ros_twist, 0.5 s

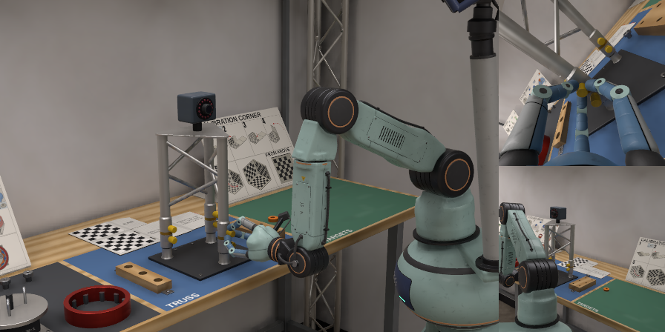R 496 -5 95, 69 -72 0, -12 -12 -99, 14, tips 0 -14 146, 13 7 146, -14 8 146. Base. Camera 487 1641 698, -2 -97 -25, -100 2 -1

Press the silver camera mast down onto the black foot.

twist: {linear: {x: 0.000, y: 0.000, z: 0.000}, angular: {x: 0.00, y: 0.00, z: 0.00}}
gripper: {position: 0.030}
thumb: {thumb_x: 0.000, thumb_y: -0.019, thumb_z: 0.001}
index: {index_x: 0.014, index_y: 0.009, index_z: 0.001}
middle: {middle_x: -0.011, middle_y: 0.007, middle_z: 0.002}
cmd_vel: {linear: {x: 0.000, y: 0.000}, angular: {z: 0.000}}
